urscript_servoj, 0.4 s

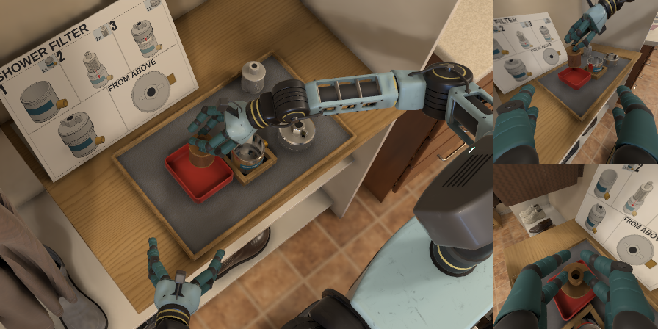R joints 56 28 -74 91 -125 35 -84, 564 59 182, 45 67 -59, 83 -56 0, 12, tips 18 -14 131, 19 14 131, -19 17 132, -19 -17 132. L joints -45 33 22 129 97 -44 18, 379 237 175, 65 -66 -38, -73 -68 -7, 112, tips 19 66 131, 19 -66 131, -19 -66 131, -19 66 131. Torso joints 841. Base. Camera 57 440 1400, 29 -31 -90, -63 -77 6
servoj([0.9734, 0.4830, -1.2952, 1.5878, -2.1810, 0.6103, -1.4605]) # right
rq_move(227) # right
set_thumb([0.018, -0.014, 0.131]) # right
set_index([0.019, 0.014, 0.131]) # right
set_middle([-0.019, 0.017, 0.132]) # right
set_ring([-0.019, -0.017, 0.132]) # right
servoj([-0.7846, 0.5754, 0.3770, 2.2494, 1.6857, -0.7651, 0.3157]) # left
rq_move(0) # left
set_thumb([0.019, 0.066, 0.131]) # left
set_index([0.019, -0.066, 0.131]) # left
set_middle([-0.019, -0.066, 0.131]) # left
set_ring([-0.019, 0.066, 0.131]) # left
set_torso([0.841])
set_base([0.000, 0.000, 0.0000])

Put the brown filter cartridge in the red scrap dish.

servoj([0.9161, 0.4167, -1.3055, 1.5041, -2.2994, 0.5619, -1.4025]) # right
set_middle([-0.019, 0.006, 0.128]) # right
set_ring([-0.019, -0.006, 0.128]) # right
servoj([-0.7839, 0.5748, 0.3771, 2.2478, 1.6881, -0.7665, 0.3132]) # left
set_base([0.000, 0.000, -0.0002])
